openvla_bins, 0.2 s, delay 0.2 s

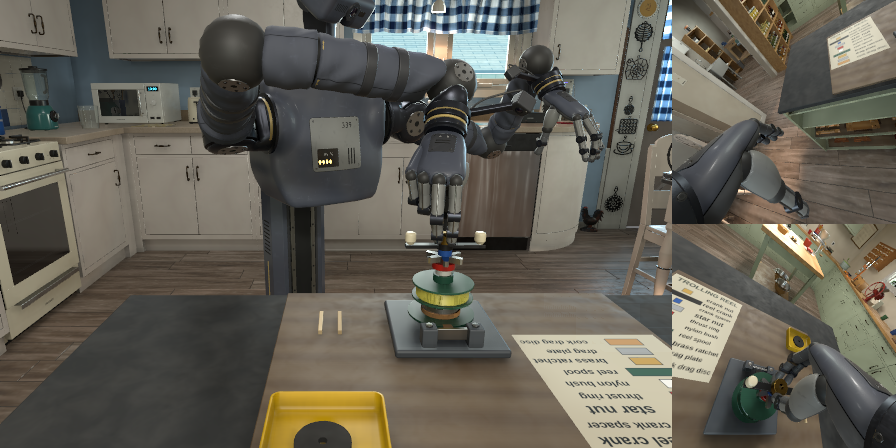R 152 11 625, 1 96 28, -32 26 -91, 18, tips 14 29 124, 24 62 125, 6 63 125, -10 43 55, -22 41 51. L 498 -156 1000, 0 96 28, -51 -24 83, 96, tips 15 12 123, 21 -106 124, 4 -106 125, -13 -107 122, -28 -104 102. Base. Camera 344, 0 -96 -28

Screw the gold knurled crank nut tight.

128 128 128 128 198 149 9 128 124 129 128 130 129 128 130 129 128 128 128 128 128 128 128 128 128 128 128 128 255 128 128 128 128 128 128 128 128 128 128 128 128 128 128 128 128 128 128
